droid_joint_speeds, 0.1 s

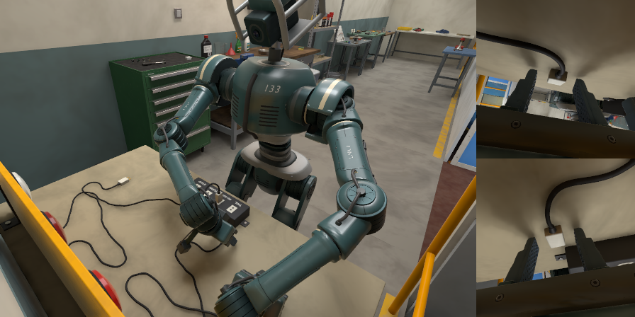R joints 67 -10 -83 55 -88 100 65, 365 105 21, -50 -3 -86, 4 -100 1, 49. L joints 75 36 -101 59 -67 111 30, 403 286 20, -76 -8 -65, 10 -99 -1, 50. Torso joints 408. Base. Camera 753 439 611, -67 -52 -53, -63 77 4

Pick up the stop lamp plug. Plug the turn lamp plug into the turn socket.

[-0.02, -0.02, -0.02, -0.09, -0.02, -0.02, -0.08, 0.91, -0.01, -0.09, -0.02, -0.10, -0.05, 0.03, -0.10, 0.91, 0.000, 0.000, 0.000, 0.00]
